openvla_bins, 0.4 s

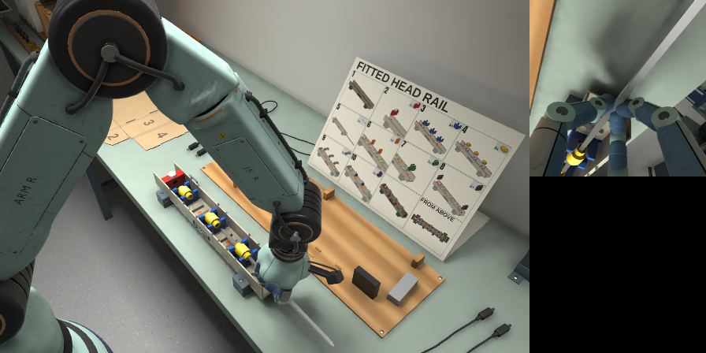R 24 215 817, -9 65 75, -77 43 -47, 1, tips 0 -12 146, 3 4 145, -7 4 144. Base. Camera 752, -2 -74 -67

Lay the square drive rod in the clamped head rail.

118 119 135 127 130 126 27 128 128 128 128 128 128 128 128 128 128 128 128
